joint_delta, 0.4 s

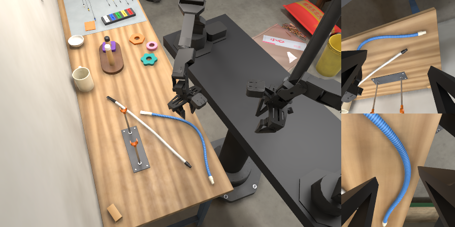R joints 50 25 91 17 53 -61, 337 -61 81, -5 31 -95, -98 -21 -1, 44. L joints 65 -15 102 -12 77 23, 238 184 290, 30 -16 -94, 67 74 8, 66. Camera 682 442 995, -26 -49 -83, -88 48 -1

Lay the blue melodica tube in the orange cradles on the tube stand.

R521498505501503524499
